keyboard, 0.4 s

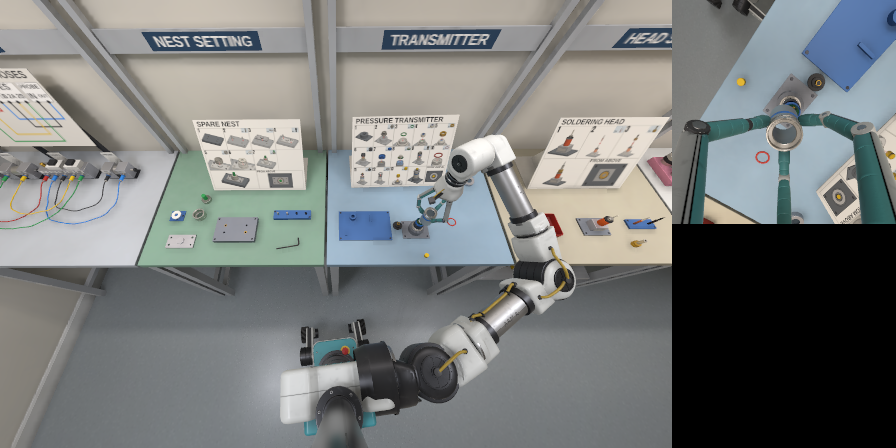R 338 762 419, 0 100 0, -14 0 99, 39, tips 0 -26 198, 23 14 199, -22 13 199. Base. Camera 1776, -1 90 45, 100 1 0

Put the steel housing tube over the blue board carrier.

> a5 f6 w4 q2 x15
